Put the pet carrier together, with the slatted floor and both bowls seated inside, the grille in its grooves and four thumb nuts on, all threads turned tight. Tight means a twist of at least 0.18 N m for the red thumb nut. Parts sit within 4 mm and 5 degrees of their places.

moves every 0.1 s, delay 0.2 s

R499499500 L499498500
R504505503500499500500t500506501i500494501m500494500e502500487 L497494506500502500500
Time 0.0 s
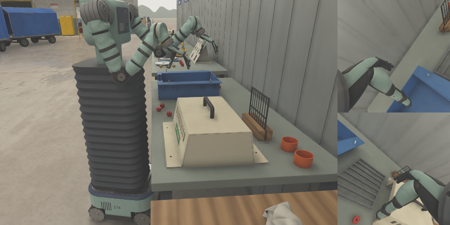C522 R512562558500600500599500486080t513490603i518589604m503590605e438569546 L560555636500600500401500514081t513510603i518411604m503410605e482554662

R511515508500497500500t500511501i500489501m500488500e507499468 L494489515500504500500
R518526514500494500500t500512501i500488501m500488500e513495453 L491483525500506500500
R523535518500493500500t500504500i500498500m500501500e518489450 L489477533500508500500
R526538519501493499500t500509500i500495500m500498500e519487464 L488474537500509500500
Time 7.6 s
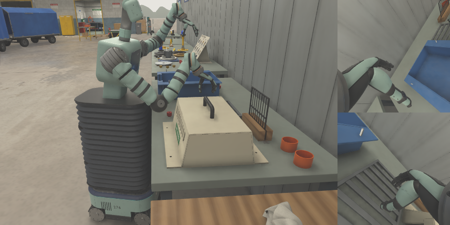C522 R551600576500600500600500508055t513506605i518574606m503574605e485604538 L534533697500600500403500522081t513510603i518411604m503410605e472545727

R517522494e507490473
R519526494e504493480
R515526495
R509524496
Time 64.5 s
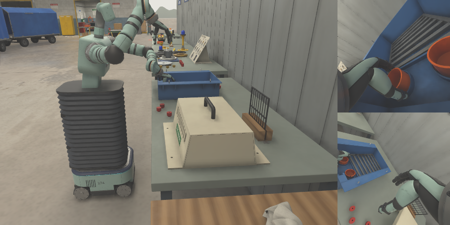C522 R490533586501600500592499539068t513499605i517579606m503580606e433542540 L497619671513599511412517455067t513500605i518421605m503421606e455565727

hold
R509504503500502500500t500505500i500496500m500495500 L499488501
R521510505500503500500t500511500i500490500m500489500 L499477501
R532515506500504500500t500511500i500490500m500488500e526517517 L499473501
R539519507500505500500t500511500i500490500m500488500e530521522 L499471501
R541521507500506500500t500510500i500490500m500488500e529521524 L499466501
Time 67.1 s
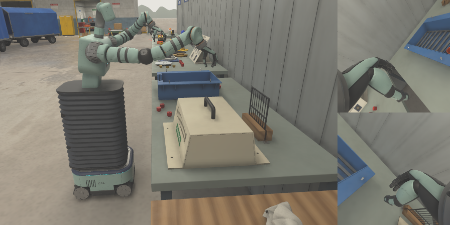C522 R557568598500600500600500510023t513522605i518558605m503558605e466551585 L477543744504600500400504508068t513501605i518420605m503421606e405536792

L493483524501505501500
L496491512
L498497503
hold
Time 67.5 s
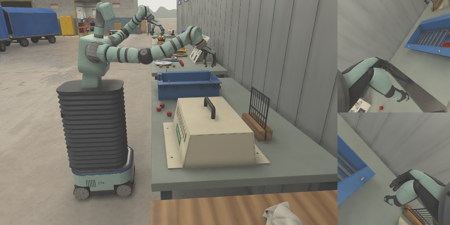C522 R557568598500600500600500510023t513522605i518558605m503558605e466551585 L473534758501600499402501518068t513501605i518420605m503421606e397532794

hold
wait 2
R497498498 L498499498
hold
L499499498
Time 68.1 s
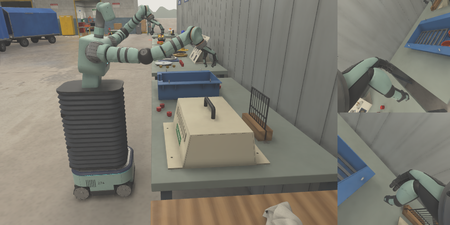C522 R557568598500600500600500510023t513522605i518558605m503558605e466551585 L472533760501600500402501519068t513501605i518420605m503421606e397532794

R498499499 L499499499
hold
hold
B502496500
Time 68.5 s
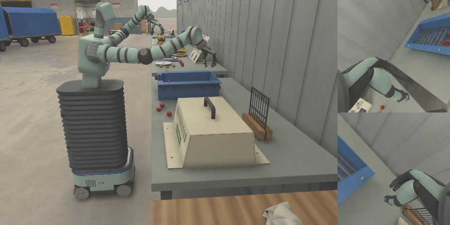C522 R557568598500600500600500510023t513522605i518558605m503558605e466551584 L472533759501600500402501519068t513501605i518420605m503421606e397532794

B505488500
B508479499
B512470498
B516461498
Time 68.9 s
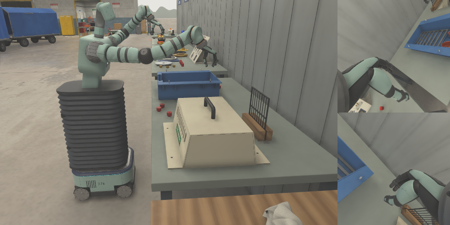C522 R558567596500600499600500510023t513522605i518558605m503558605e467551582 L473534757501600500402501519068t513501605i518420605m503421606e398532791

B519454499
B521449498
B522445498
B523441498
